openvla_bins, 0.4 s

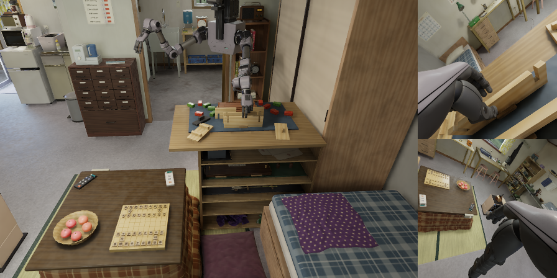R -533 -731 2195, 1 85 52, -57 43 -69, 96, tips 15 -12 123, 26 105 124, 5 106 125, -16 106 122, -40 102 103. L 238 -165 1806, 1 85 52, 1 -52 85, 29, tips 15 -25 124, 22 -68 126, 5 -68 125, -11 -40 67, -27 -38 60. Base. Camera 914, -1 -85 -52

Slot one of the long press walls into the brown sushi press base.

128 128 128 128 128 128 255 128 128 128 128 128 128 128 128 128 128 128 128 128 128 128 128 142 136 128 128 128 36 128 124 128 127 134 128 128 132 128 128 128 128 128 128 128 128 128 128
